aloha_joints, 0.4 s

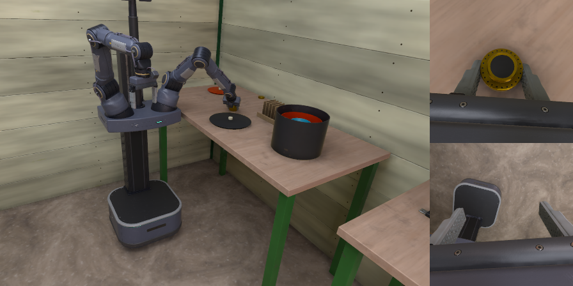R joints -20 32 -4 68 -17 87 0, 521 -139 245, -1 0 -100, 34 -94 0, 105. L joints -5 54 -78 112 -5 24 91, 197 589 20, -46 51 -73, 75 67 0, 53. Torso joints 587. Base. Camera 1741 -544 681, -75 49 -44, 52 85 6
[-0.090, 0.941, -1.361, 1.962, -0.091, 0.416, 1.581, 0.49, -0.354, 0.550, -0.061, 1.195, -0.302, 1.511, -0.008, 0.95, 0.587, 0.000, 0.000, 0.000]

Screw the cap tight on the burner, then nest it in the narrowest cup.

[-0.090, 0.939, -1.361, 1.962, -0.091, 0.416, 1.580, 0.72, -0.354, 0.550, -0.061, 1.195, -0.302, 1.511, -0.007, 0.95, 0.587, 0.000, 0.000, 0.000]
